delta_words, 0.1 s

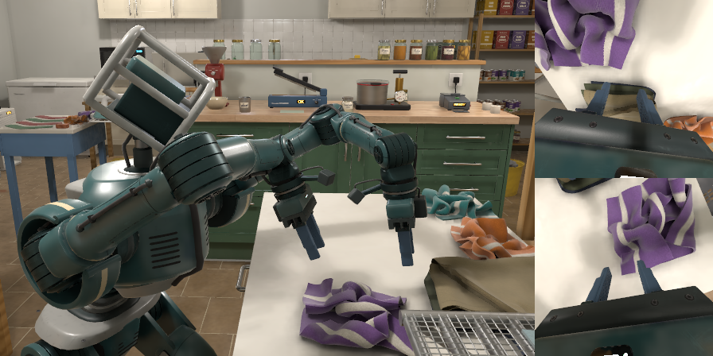R 97 410 903, 40 91 -12, -27 -1 -96, 46. L 276 411 879, 18 98 -6, 30 0 95, 48. Base. Camera 1312, 0 28 96, 100 0 0

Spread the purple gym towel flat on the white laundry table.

R left 7 down 13 away 5 tipaway 1 cw 2 tipleft 2 L left 22 down 14 near 14 tipaway 1 tipleft 3 B500500500
